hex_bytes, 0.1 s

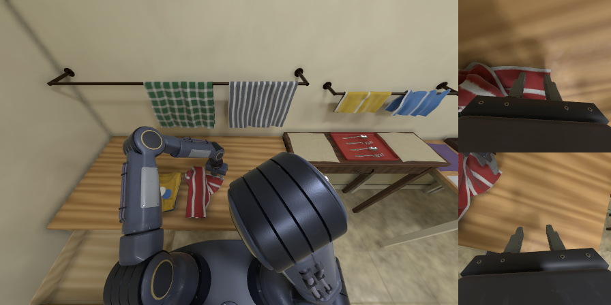R 108 636 301, 0 88 47, 94 -16 30, 44. L -65 752 470, 0 100 -1, 94 0 -33, 35. Base. Head 0 49. Camera 1596, 0 75 66, 100 0 0

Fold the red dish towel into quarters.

8008008008008008009758007FE824800800800AE4800800800800800
